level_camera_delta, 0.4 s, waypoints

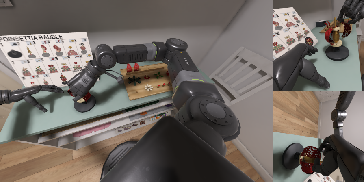R -236 370 252, -55 80 25, -38 3 -93, 13, tips 17 27 107, 17 65 108, 7 44 68, -10 42 61, -22 40 55. L -414 448 249, 53 84 -1, -46 29 -84, 96, tips 15 12 123, 21 -106 124, 4 -106 125, -13 -107 122, -28 -104 102. Base. Head -43 49. Camera 1308, 6 80 60, 100 -7 0

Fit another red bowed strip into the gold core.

R486501506500500500497t500501499i500497499m500500500r500500500l500500500 L500500500 B500500500
